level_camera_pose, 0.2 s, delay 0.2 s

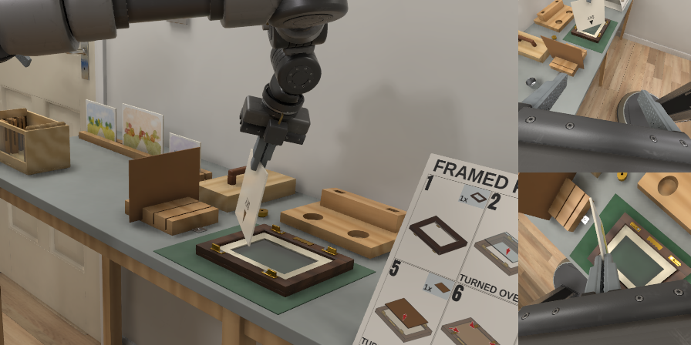R 14 350 1235, -24 90 36, 97 20 15, 2. L -492 222 1402, 71 58 -40, -54 9 -84, 110. Camera 525, 1 29 96, 100 -4 0
R504588559476590536597520515002 L377556600571558460446509416110

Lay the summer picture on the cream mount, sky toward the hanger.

R512590549458587525584527547000 L377556601
